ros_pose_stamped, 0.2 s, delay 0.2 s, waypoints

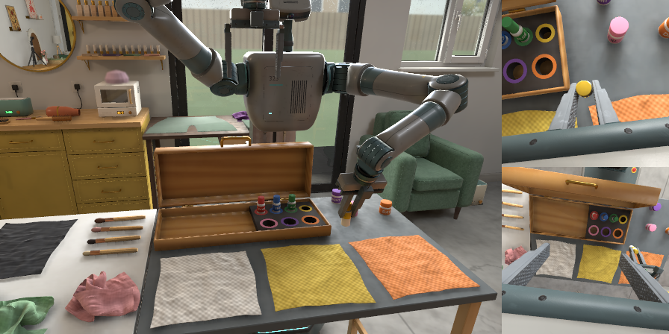R 405 -179 511, 0 0 -100, 0 100 0, 128. L 498 112 90, -43 -1 -90, -1 100 0, 27. Base. Camera 1376 -341 600, -92 15 -36, 16 99 1
right_pose: {position: {x: 0.4051, y: -0.1790, z: 0.5109}, orientation: {x: 0.000, y: -1.000, z: 0.000, w: 0.001}}
right_gripper: {position: 0.1280}
left_pose: {position: {x: 0.4984, y: 0.1119, z: 0.0898}, orientation: {x: 0.007, y: -0.976, z: 0.002, w: 0.218}}
left_gripper: {position: 0.0265}
base: {forward: 0.0000, left: 0.0000, turn_left: 0.000}

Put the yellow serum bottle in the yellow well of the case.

right_pose: {position: {x: 0.4050, y: -0.1793, z: 0.5109}, orientation: {x: 0.000, y: -1.000, z: 0.000, w: 0.001}}
left_pose: {position: {x: 0.4932, y: 0.1092, z: 0.1003}, orientation: {x: 0.004, y: -0.976, z: -0.001, w: 0.217}}
left_gripper: {position: 0.0186}
base: {forward: -0.0003, left: -0.0002, turn_left: 0.000}
